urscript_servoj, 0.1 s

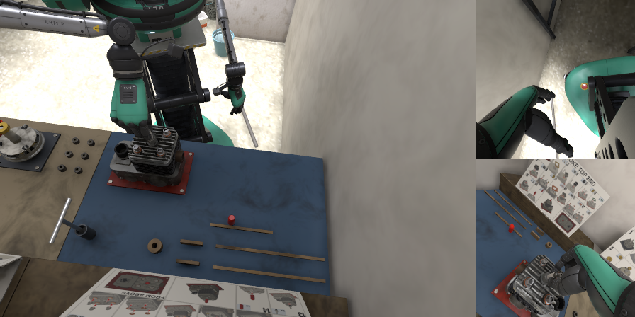R joints 119 42 -112 133 63 -84 109, 413 -94 992, -1 1 -100, 96 -27 -1, 0, tips 15 35 125, 16 57 125, 7 45 63, -10 43 56, -22 41 51. L joints -49 5 0 124 0 -75 34, 73 212 635, -60 -27 -76, -63 -43 65, 96, tips 15 12 123, 21 -106 124, 4 -106 125, -13 -107 122, -28 -104 102. Torso joints 268. Base. Camera 811 -29 1522, -44 20 -87, 31 95 6
servoj([2.0778, 0.7356, -1.9472, 2.3157, 1.1057, -1.4670, 1.8981]) # right
rq_move(254) # right
set_thumb([0.015, 0.035, 0.125]) # right
set_index([0.016, 0.057, 0.125]) # right
set_middle([0.007, 0.045, 0.063]) # right
set_ring([-0.010, 0.043, 0.056]) # right
set_little([-0.022, 0.041, 0.051]) # right
servoj([-0.8495, 0.0850, -0.0011, 2.1643, 0.0082, -1.3147, 0.5963]) # left
rq_move(0) # left
set_thumb([0.015, 0.012, 0.123]) # left
set_index([0.021, -0.106, 0.124]) # left
set_middle([0.004, -0.106, 0.125]) # left
set_ring([-0.013, -0.107, 0.122]) # left
set_little([-0.028, -0.104, 0.102]) # left
set_torso([0.268])
set_base([0.000, 0.000, 0.0000])

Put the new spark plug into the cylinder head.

servoj([2.0360, 0.5384, -1.8986, 2.1515, 1.3073, -1.7461, 2.3363]) # right
rq_move(255) # right
set_thumb([0.017, 0.047, 0.121]) # right
set_index([0.017, 0.048, 0.122]) # right
set_middle([0.006, 0.045, 0.063]) # right
set_little([-0.021, 0.041, 0.051]) # right
servoj([-0.8505, 0.0852, -0.0007, 2.1681, 0.0088, -1.3168, 0.5963]) # left
